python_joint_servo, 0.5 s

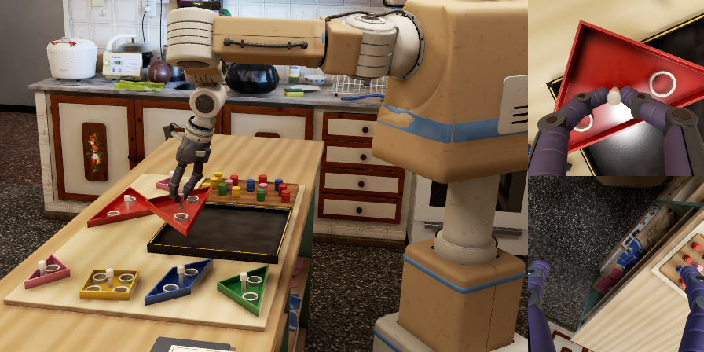R joints 125 1 -105 78 -84 36 74, 400 -89 1173, 0 0 -100, 0 100 0, 126, tips 0 -74 146, 0 74 147. L joints 101 70 -120 109 -63 -20 -113, 376 489 950, 26 17 -95, 53 -85 0, 7, tips 0 11 145, 0 -13 146. Torso joints 594. Base. Camera -867 960 1430, 83 -45 -31, -47 -88 3
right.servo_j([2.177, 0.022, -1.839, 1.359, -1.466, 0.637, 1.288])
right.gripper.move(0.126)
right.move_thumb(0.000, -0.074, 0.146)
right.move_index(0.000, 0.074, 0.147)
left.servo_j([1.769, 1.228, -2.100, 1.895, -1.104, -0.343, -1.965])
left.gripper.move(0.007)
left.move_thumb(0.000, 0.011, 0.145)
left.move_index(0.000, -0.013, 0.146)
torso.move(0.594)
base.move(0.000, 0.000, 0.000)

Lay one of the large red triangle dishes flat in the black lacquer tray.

right.servo_j([2.178, 0.020, -1.839, 1.357, -1.467, 0.638, 1.287])
left.servo_j([1.728, 0.841, -2.122, 2.352, -1.311, -0.501, -1.114])
left.gripper.move(0.000)
left.move_thumb(0.000, -0.010, 0.133)
left.move_index(0.000, 0.020, 0.127)
torso.move(0.593)
